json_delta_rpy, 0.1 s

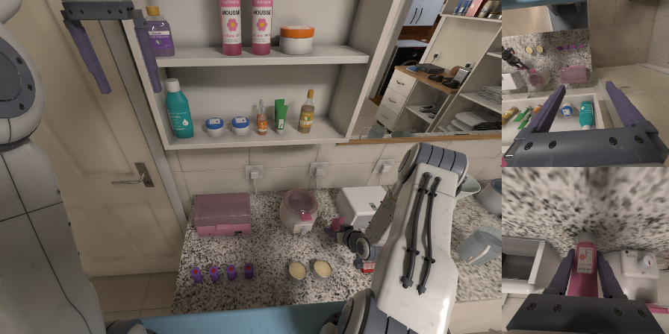R 687 -369 36, 71 3 -70, -4 100 0, 40. L 635 185 643, 0 0 -100, 0 100 0, 80. Camera 244 -6 771, 76 -5 -65, -7 -100 0

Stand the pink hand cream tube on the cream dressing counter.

{"right": {"position": {"x": -0.5, "y": -0.3, "z": -0.9}, "grip": 0.38}}
